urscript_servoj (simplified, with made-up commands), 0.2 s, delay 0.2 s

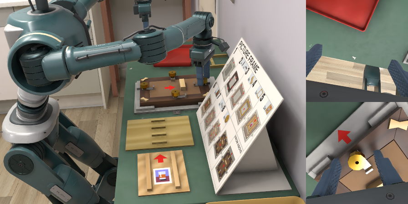R joints 96 2 -97 60 -82 87 -94, 536 21 59, 0 -1 -100, -47 -88 1, 55. L joints 112 75 -92 123 106 -103 50, 345 312 154, 0 0 -100, 0 -100 0, 110. Torso joints 329. Base. Camera 371 -1265 662, -1 88 -47, 100 -2 -8
right: servoj([1.6672, 0.0320, -1.6964, 1.0473, -1.4299, 1.5221, -1.6490])
right: rq_move(128)
left: servoj([1.9507, 1.3062, -1.6016, 2.1486, 1.8428, -1.7958, 0.8724])
left: rq_move(0)
set_torso([0.329])
set_base([0.000, 0.000, 0.0000])

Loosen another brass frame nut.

right: servoj([1.6784, 0.0282, -1.7358, 1.0439, -1.3965, 1.4957, -1.2278])
left: servoj([1.9526, 1.3058, -1.6003, 2.1475, 1.8449, -1.7981, 0.8725])
set_torso([0.328])
set_base([0.000, 0.000, -0.0001])
